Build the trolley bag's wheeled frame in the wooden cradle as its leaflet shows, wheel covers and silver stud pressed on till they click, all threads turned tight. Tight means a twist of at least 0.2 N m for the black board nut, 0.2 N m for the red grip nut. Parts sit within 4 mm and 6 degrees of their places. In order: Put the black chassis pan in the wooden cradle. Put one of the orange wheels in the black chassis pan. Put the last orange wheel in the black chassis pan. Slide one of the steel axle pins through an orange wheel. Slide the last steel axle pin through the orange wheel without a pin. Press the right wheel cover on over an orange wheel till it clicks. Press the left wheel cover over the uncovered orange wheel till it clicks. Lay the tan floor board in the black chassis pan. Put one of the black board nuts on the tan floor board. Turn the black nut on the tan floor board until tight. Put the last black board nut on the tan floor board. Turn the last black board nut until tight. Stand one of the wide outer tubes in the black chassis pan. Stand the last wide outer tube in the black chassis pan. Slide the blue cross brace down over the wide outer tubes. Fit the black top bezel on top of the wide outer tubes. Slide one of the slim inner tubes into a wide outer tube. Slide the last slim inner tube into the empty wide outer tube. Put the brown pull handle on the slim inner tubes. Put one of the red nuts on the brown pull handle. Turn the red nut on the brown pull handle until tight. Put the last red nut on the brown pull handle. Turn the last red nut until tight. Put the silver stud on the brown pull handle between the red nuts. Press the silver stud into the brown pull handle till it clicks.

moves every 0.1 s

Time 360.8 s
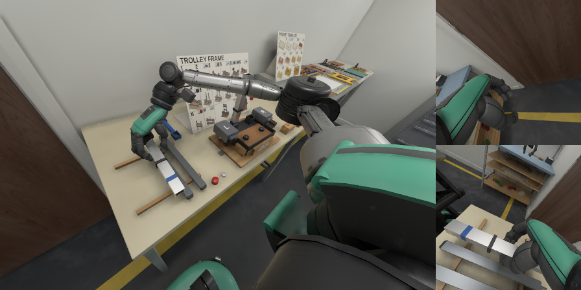C544 R470587323517597484423503436022t515529624i523566625m507566625r490543556l478542551e557536332 L359568199500600500593500462031t515476625i524430625m506430625r490460566l479461560e426557127 E458534

R547464505513504506500
R546463505513504506500
R546464505513504506500
R547464505514504506500
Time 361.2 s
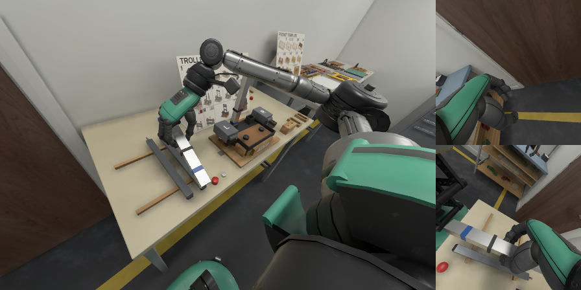C544 R488572326507600503419507442022t515529624i523566625m507566625r490543556l478542551e581532324 L359568200500600500593500462031t515476625i524430625m506430625r490460566l479461560e426557127 E458534

R547464506514504506500
R547464505513504505500
R547464506513504505500
R547464506514504505500
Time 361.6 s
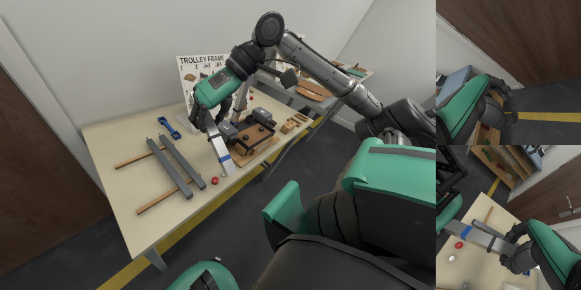C544 R507558329499598522415511449022t515529624i523566625m507566625r490543556l478542551e599533310 L359568199500600500593500462031t515476625i524430625m506430625r490460566l479461560e426557127 E458534

R546464506514504506500e530514465
R546465507513504506500
R546467511514503507500
R546471517515502507500
